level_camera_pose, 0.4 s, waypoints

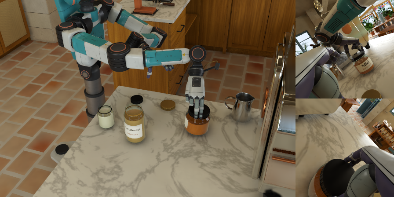R 182 798 1047, 0 100 0, -11 0 -99, 79, tips 15 3 123, 24 99 121, 5 96 123, -8 29 64, -17 31 56. L 23 762 1269, 29 82 -49, -63 55 55, 93, tips 15 28 112, 21 -120 108, 4 -122 112, -13 -122 108, -29 -117 86. Camera 909, -2 58 82, 100 4 0
R545699512500600500489500401079t500500500i500500500m500500500r500500500l500500500 L506690567529582451437555555093t500500500i500500500m500500500r500500500l500500500

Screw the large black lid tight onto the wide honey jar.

R545700512500600500489500401064t503548487i498477503m501471496r500500499l500500501 L486695567510598484454518587093m500501500
